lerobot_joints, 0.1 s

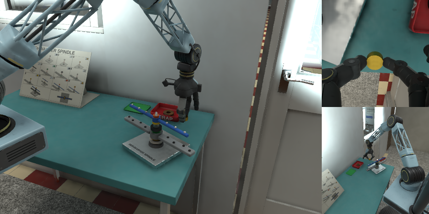R joints 37 47 23 93 -24 45 -19, 734 -262 96, 0 0 -100, 97 26 0, 27, tips 0 -27 175, 30 95 176, 0 23 177, -30 96 176. Torso joints 520. Camera -197 -794 669, 73 52 -45, 58 -81 1
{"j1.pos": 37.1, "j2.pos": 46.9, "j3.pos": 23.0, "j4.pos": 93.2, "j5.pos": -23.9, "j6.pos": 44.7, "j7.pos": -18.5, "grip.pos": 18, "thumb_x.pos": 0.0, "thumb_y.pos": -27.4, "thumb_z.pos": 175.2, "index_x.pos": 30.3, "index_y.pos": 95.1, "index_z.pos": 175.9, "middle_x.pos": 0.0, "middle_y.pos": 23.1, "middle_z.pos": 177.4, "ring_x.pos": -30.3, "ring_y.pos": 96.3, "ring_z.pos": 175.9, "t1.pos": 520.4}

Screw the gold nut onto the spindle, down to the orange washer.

{"j1.pos": 39.6, "j2.pos": 44.9, "j3.pos": 26.2, "j4.pos": 94.3, "j5.pos": -25.0, "j6.pos": 47.0, "j7.pos": -27.3, "grip.pos": 8, "thumb_x.pos": 0.0, "thumb_y.pos": -16.6, "thumb_z.pos": 171.7, "index_x.pos": 30.3, "index_y.pos": 95.2, "index_z.pos": 175.8, "middle_x.pos": 0.0, "middle_y.pos": 5.5, "middle_z.pos": 171.4, "ring_x.pos": -30.3, "ring_y.pos": 95.9, "ring_z.pos": 176.1, "t1.pos": 520.4}
